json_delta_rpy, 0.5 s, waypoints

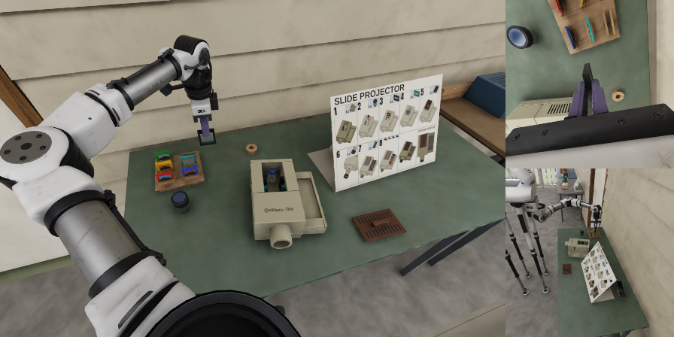R 814 -59 179, 1 1 -100, 99 -12 1, 9. Base. Camera 245 -24 620, 64 -20 -74, -30 -95 0

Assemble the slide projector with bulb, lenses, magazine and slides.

{"arm": {"position": {"x": -145.4, "y": -135.2, "z": -3.7}, "rotation": {"roll": -0.7, "pitch": 0.7, "yaw": -7.2}, "grip": 0.00}, "base": {"forward": -0.2, "left": 0.0, "turn_left": 0.0}}
